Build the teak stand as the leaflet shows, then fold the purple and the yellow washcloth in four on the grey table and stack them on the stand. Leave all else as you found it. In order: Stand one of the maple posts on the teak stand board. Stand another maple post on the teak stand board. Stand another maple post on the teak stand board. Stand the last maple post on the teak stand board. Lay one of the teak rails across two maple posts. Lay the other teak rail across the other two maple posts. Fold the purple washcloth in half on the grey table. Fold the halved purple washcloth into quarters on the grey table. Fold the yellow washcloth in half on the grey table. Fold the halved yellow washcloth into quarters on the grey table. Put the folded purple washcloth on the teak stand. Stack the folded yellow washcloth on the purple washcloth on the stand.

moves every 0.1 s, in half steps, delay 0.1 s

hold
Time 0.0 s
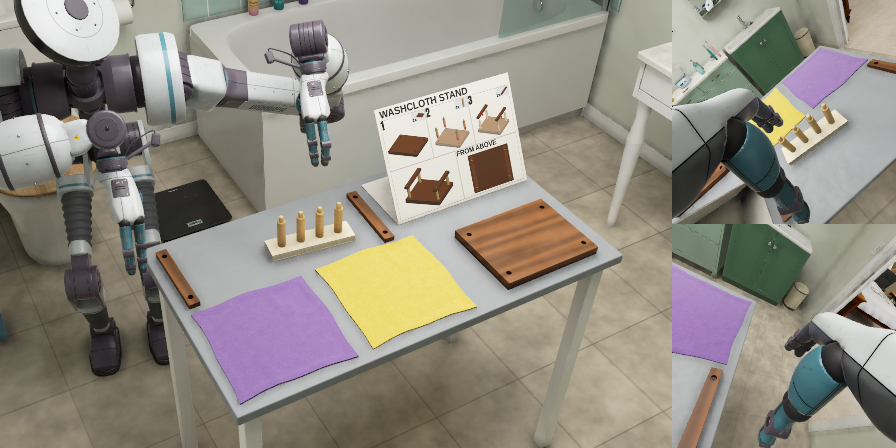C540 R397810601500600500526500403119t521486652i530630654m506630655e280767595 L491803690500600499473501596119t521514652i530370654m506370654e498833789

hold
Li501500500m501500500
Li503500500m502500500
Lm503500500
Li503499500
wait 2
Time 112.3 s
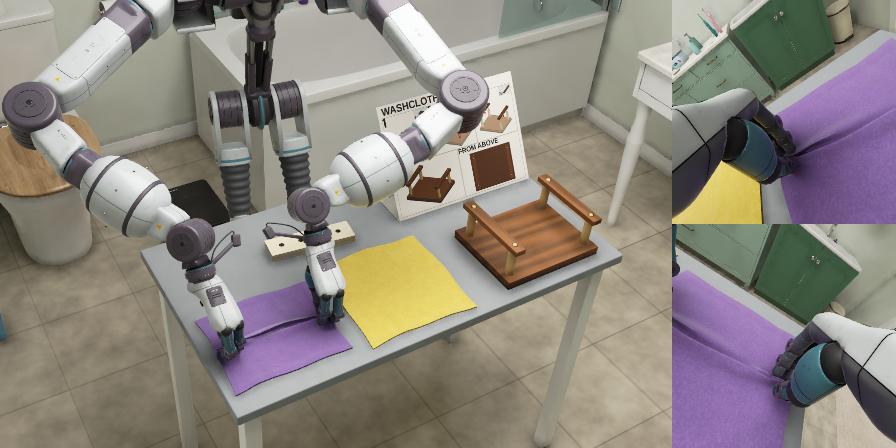C540 R448852566500600500546500411006t522543654i534569655m509569655e342758644 L497851592500600500453500588004t521457654i534432655m509433656e578766680

Rt500503498i499496499m500494499 Lt501487496i498506498m499507497
Rt500509497i499496498m499497498 L500508500t502477493i497509496m499512495
Rt501520494i498491497m499493496 Lt503469489i496512494m498515493
R499510502t502530490i497487495m498490494 L502508501
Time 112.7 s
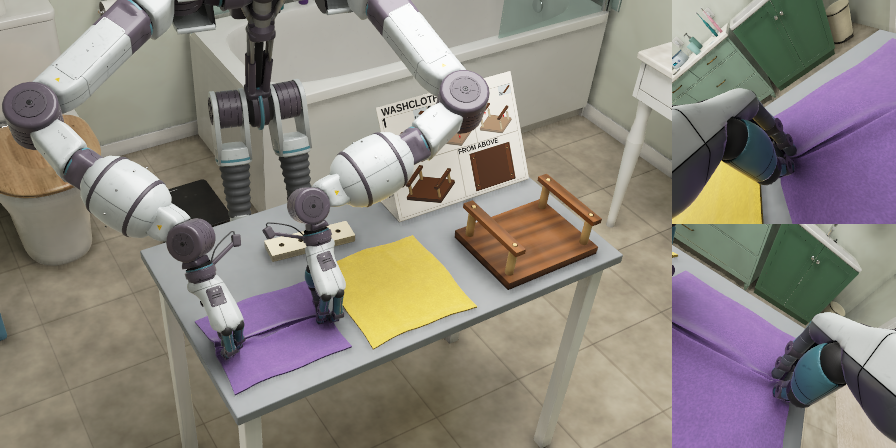C540 R448852566500600500546500411003t522542654i534566655m510565655e342758644 L497851592500600500453500588001t521456654i534435655m509434655e578766680

Rt503532489i496486495m498488494
Ri496486494
Rm499488494
Rt503530488
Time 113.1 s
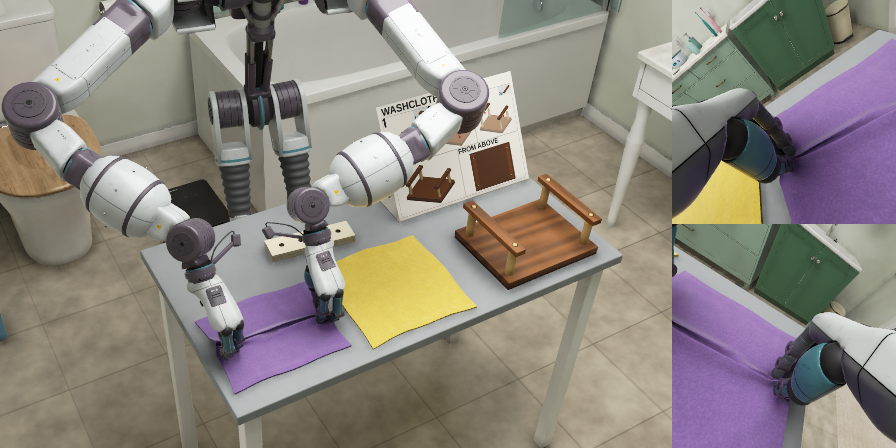C540 R448852566500600501546501411000t522546654i534566655m508565654e342758644 L497851593500600500453500588000t520454653i533436655m508435655e578766680

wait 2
R500490500498500499500 L502490501498500499500
R501470502495500497500 L502468499495500497500
R501444502493498498500 L500444500493500496500e509472496
R499428502491498496500 L498428501492500494500e508462492
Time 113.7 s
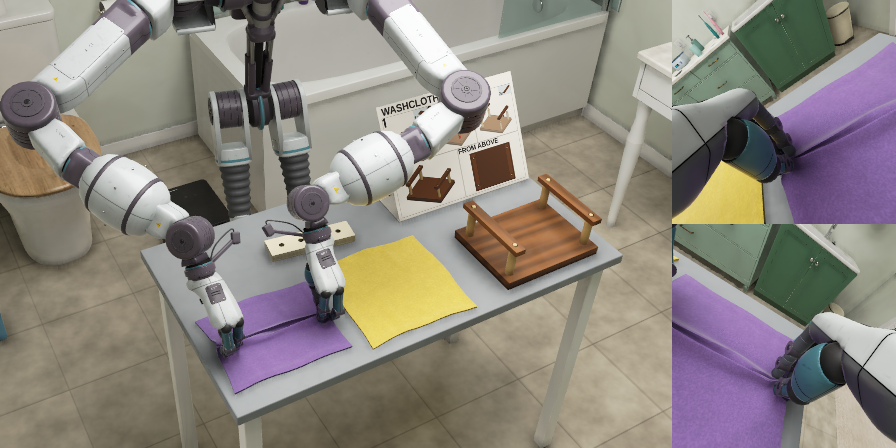C540 R448849566501600499546499411000t522546654i534566655m508565654e340757645 L497848592501600498453502588000t520454653i533436654m507435655e579765681

R501422498488500495500 L499424498492500494500e508462492
R506428490488500495500 L503430489490500494500e508468492
R518440473488498493500 L515440469488500493500e506470490
R527454454487500491500 L525452452487500491500e502474491
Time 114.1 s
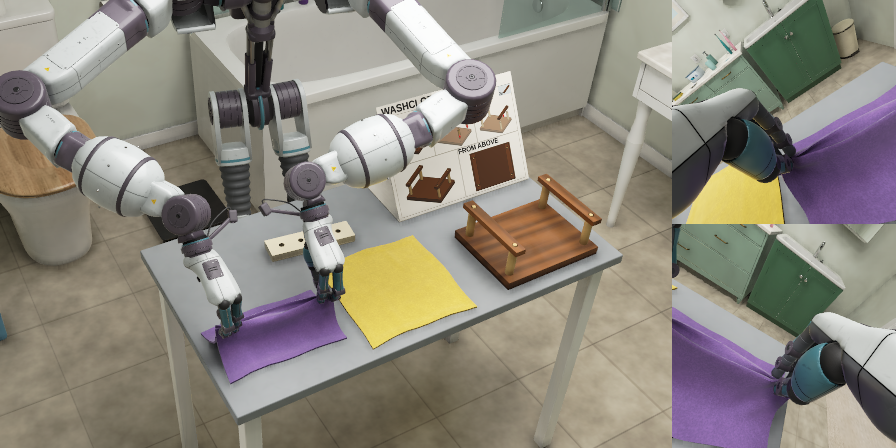C540 R448833565504599491546490412000t522546654i534566655m508565654e336752647 L497833591504599491453510588000t520453653i533436654m507435655e581757679

R532464442485500491500 L532464442485500491500e498478492
R534470439483500492500 L534468439483500492500e498480492
R534472439483500492500 L534472439483500490500e498484492
R532472440483500492500 L532472440483500490500e496488493
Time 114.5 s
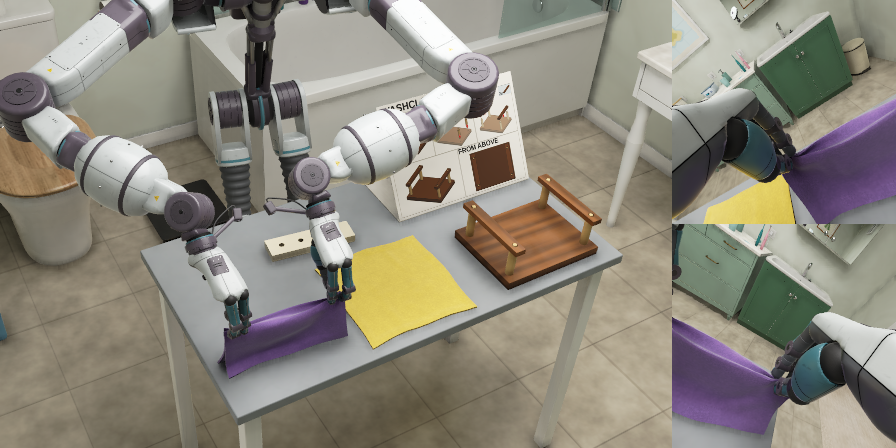C540 R455824554510598481546478414000t522546654i534566655m508566655e340752644 L504824580510598481454522586000t520453653i533436654m507434655e581752677

R534470439483500490500 L534470439483500492500e496488493
R532474442483500490500 L532472442485500491500e496486493
R525482454486500493500 L525482454488500493500e494492493
R518486466490500494500 L518486468490500494500
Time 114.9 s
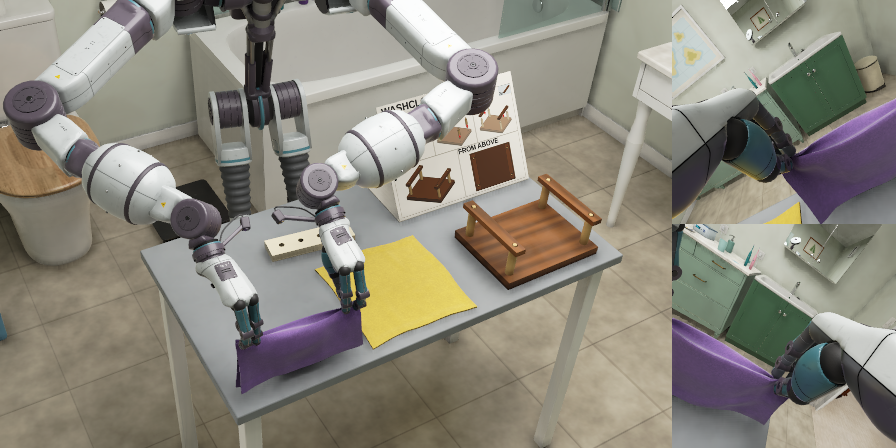C540 R462818541516594470544466417000t522547654i534566655m508566655e346755640 L510817566516594470456534583000t520453653i533436654m507434655e580749675

R507492481 L510492483
hold
R500500500498500501500
hold
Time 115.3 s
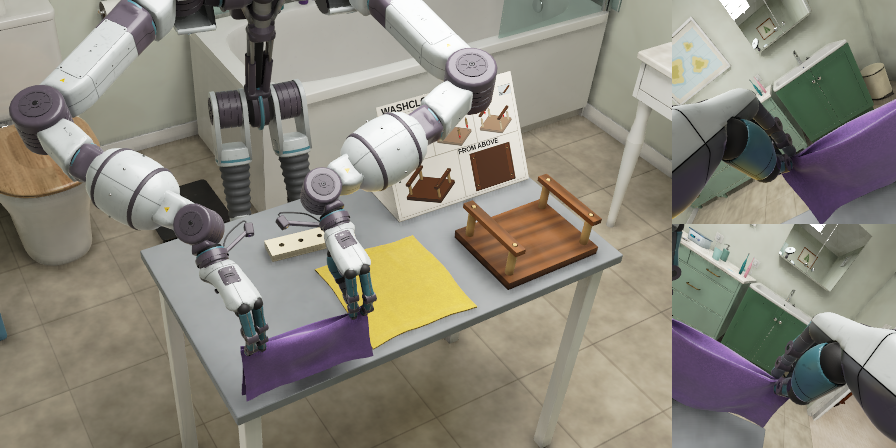C540 R464815536518592466543462418000t522547654i534566656m508566655e349757639 L513815561519592466457539582000t520453653i533436654m507434655e579748675

hold
hold
R501504502 L501502502
L501504502
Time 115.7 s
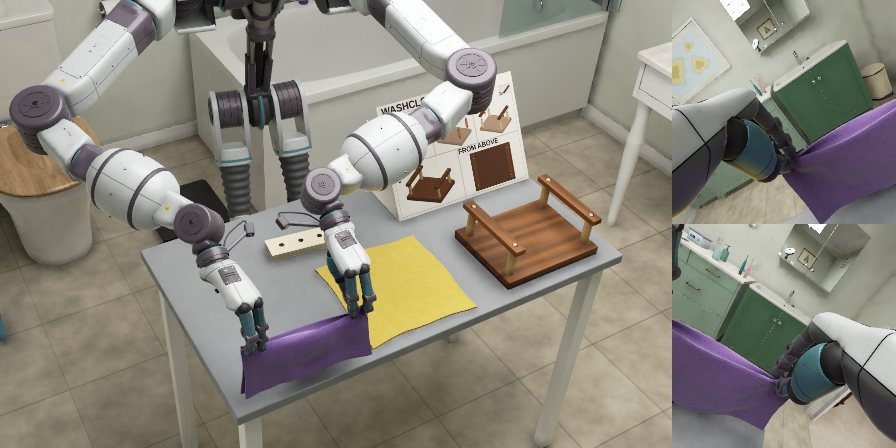C540 R464815536518592466543461419000t522547654i534566656m508566655e349757639 L513815562519592466457539581000t520453653i533436654m507434655e579748675

hold
hold
hold
hold
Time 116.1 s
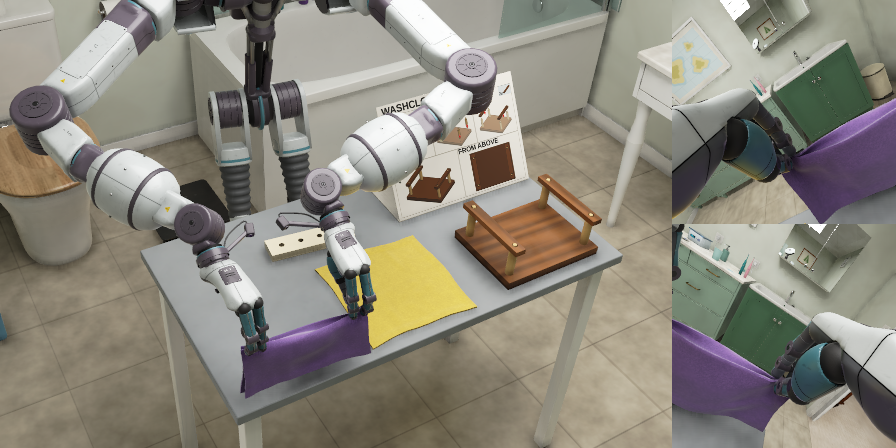C540 R464816536518592466543461419000t522547654i534566656m508566655e349757639 L513815562519592466457539581000t520453653i533436654m507434655e580749675

hold
L500500500
hold
hold
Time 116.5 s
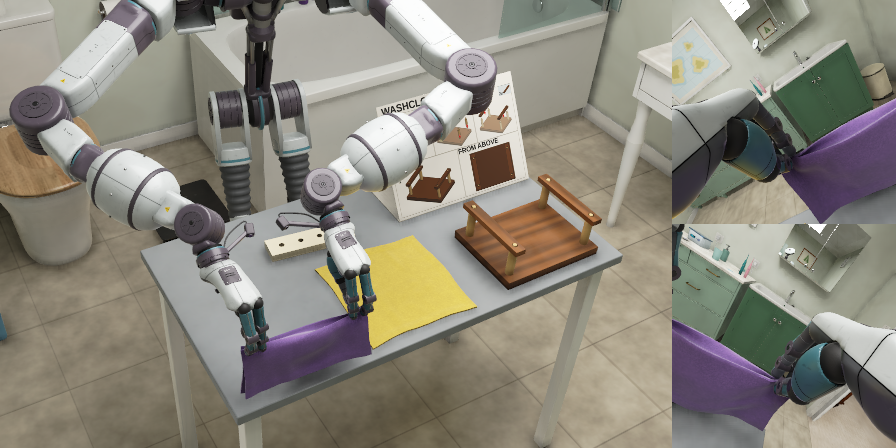C540 R464816536518592466543461419000t522547654i534566656m508566655e349757639 L513815562519592466457539582000t520453653i533436654m507434655e580749675

hold
hold
hold
hold
